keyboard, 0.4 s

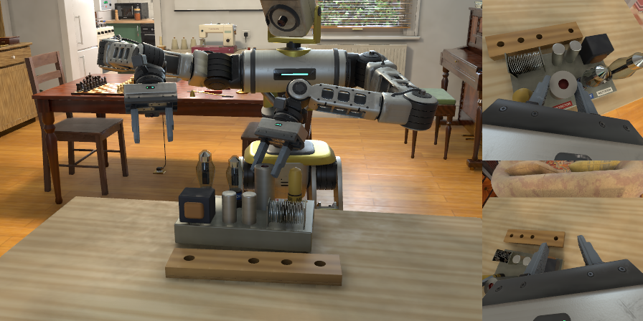R -185 284 1051, 13 67 -73, -98 0 -18, 57. L 51 393 1142, -40 74 -54, -80 1 60, 46. Camera 1355, 0 31 95, 100 1 0

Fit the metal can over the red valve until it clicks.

L> a1 r20 x10
